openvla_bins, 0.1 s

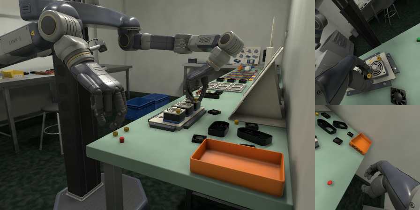R -113 37 510, 0 96 26, 88 13 -46, 23, tips 15 28 125, 23 66 126, 6 66 125, -10 40 66, -21 39 59. L 153 -29 872, 0 97 26, 96 8 -27, 15, tips 16 -31 125, 24 -61 125, 6 -61 125, -10 -43 56, -22 -41 51. Base. Camera 267, 0 -97 -26

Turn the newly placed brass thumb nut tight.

128 128 128 128 128 128 61 128 128 128 128 128 128 128 128 128 128 128 128 128 128 128 128 128 128 128 101 121 42 128 128 128 128 128 128 128 127 128 128 129 129 128 128 129 128 128 128
